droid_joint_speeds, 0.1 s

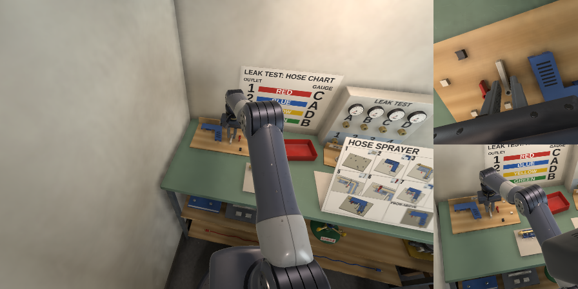R joints -8 69 40 0 72 19, 692 91 856, -1 0 -100, 18 98 0, 19. Torso joints 503. Base. Camera 21 155 1527, 67 1 -74, 2 -100 0

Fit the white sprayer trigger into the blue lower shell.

[0.00, 0.00, 0.05, 0.00, -0.05, 0.00, 0.83, 0.000, 0.000, 0.000, 0.00]
